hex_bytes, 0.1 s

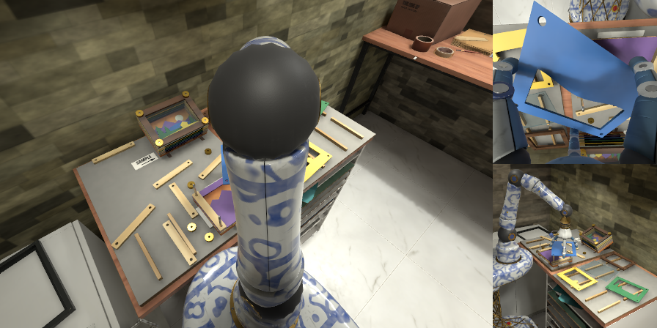R 43 535 457, 0 100 -1, -99 -1 -11, 142, tips 0 -90 141, 79 45 141, -82 45 139. Base. Camera 663, 0 77 64, 100 0 0

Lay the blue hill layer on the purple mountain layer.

85F8FD81A7FD802650000800800800800800800800800800800800800
